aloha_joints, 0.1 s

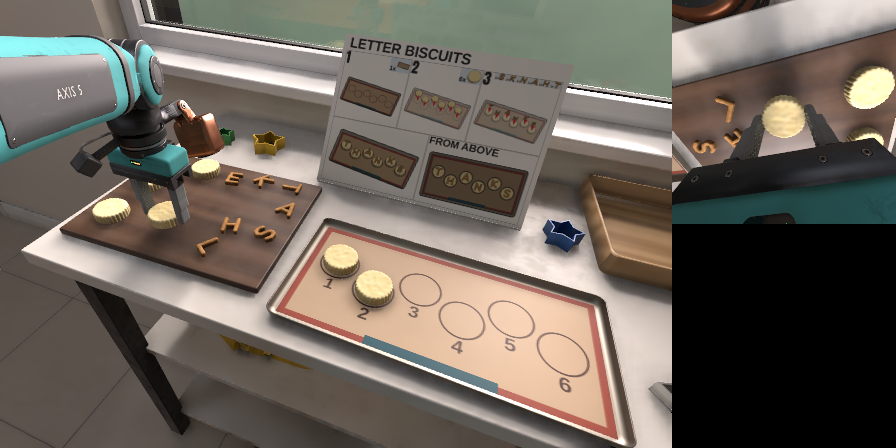R joints -25 -2 107 0 75 25, 573 244 53, 0 0 -100, 0 100 0, 56. Camera 204 -164 448, 73 21 -65, 32 -95 4
[-0.443, -0.037, 1.867, 0.003, 1.312, 0.442, 0.51]

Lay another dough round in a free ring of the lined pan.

[-0.408, -0.058, 1.840, 0.005, 1.354, 0.415, 0.48]
